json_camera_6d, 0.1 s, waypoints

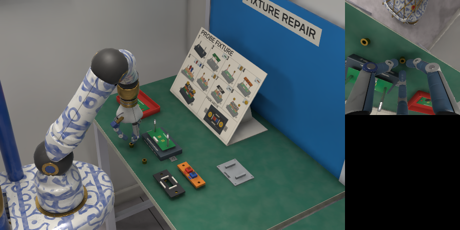R -150 79 1717, -1 80 59, -50 -52 69, 21, tips 0 -20 145, 15 9 145, -16 9 145. Base. Camera 1131, 0 -80 -60
{"arm": {"position": [-0.150, 0.079, 1.717], "rotation": [-0.864, 0.292, -0.409, -0.503, -0.518, 0.692], "gripper": 0.021, "thumb": [0.000, -0.020, 0.145], "index": [0.015, 0.009, 0.145], "middle": [-0.016, 0.009, 0.145]}, "base": [0.000, 0.000, 0.000]}

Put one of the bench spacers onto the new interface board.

{"arm": {"position": [-0.150, 0.083, 1.720], "rotation": [-0.860, 0.298, -0.415, -0.511, -0.520, 0.684], "gripper": 0.028, "thumb": [0.000, -0.022, 0.146], "index": [0.019, 0.011, 0.147], "middle": [-0.019, 0.011, 0.146]}, "base": [0.000, 0.000, 0.000]}
